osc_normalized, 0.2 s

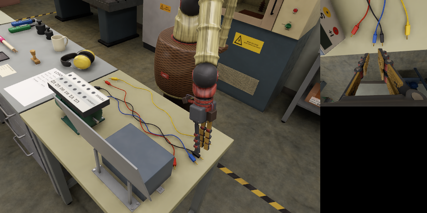R 547 477 103, 11 23 -97, -99 10 -9, 26. Camera 1095 699 757, -60 -47 -65, -67 74 7

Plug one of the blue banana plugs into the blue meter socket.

[0.048, 0.082, -0.161, 0.094, 0.078, -0.053, 0.61]
